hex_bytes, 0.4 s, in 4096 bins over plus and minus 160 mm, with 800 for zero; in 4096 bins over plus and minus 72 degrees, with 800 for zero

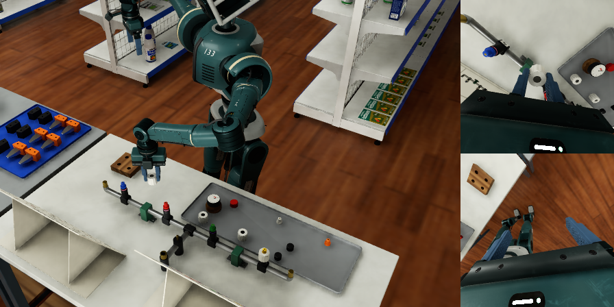R -381 901 1747, 0 100 0, -44 0 90, 110. L -262 1122 1196, 1 100 1, 100 -1 0, 32. Base. Camera 2127, 1 65 76, 100 -1 0

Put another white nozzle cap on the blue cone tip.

80080080080080080000091C3DB7B3800800620CE5800800800
